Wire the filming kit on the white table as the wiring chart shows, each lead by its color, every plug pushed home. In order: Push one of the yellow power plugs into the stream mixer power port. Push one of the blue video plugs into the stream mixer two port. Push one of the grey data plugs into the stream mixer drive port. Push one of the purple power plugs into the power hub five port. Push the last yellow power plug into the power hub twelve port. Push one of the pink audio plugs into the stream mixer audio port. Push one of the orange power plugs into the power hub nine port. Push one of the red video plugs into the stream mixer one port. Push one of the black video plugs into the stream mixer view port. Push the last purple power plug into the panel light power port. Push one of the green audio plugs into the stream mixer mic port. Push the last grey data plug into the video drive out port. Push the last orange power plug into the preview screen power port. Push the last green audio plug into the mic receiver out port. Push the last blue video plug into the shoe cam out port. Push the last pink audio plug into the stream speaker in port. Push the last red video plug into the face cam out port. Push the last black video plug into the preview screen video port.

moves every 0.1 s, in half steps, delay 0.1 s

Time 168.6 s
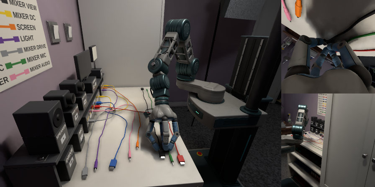C524 R526601355505574433600494501027t500468657i508500656m500514659r492500656e545498437

Rt500505500i497500501m500492498r503500501
Rt500505500
Rt500505500
Rt500505500
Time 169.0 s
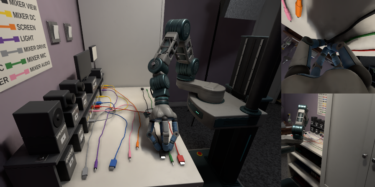C524 R526601355505574433600494501020t500474658i509500659m500513661r492500659e545498437

Rt500506497i488500493m500483491r512500493
Rt500520489i468500477m500463474r532500477
Rt500532479i454500457m500449454r546500457
Rt500536476i451500450m500447446r548500450
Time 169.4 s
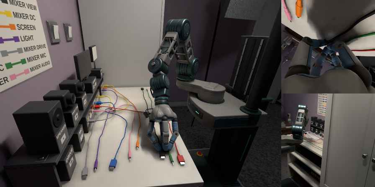C524 R526601355505574433600494501018t500475657i507500658m500511660r494500658e545498437

Rt500534477i453500453m500449450r546500454
hold
R500496500t500534478
R500490500t500529483i458500463m500454460r540500464
